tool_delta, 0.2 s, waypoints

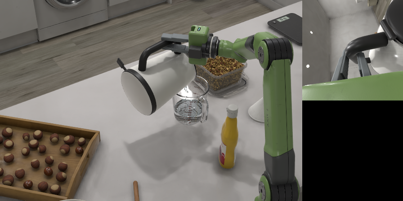R 24 794 1266, -96 3 28, 4 100 3, 22. Camera 1141, 0 63 78, 100 1 0

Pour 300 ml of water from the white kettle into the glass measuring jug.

R500498500501500502478
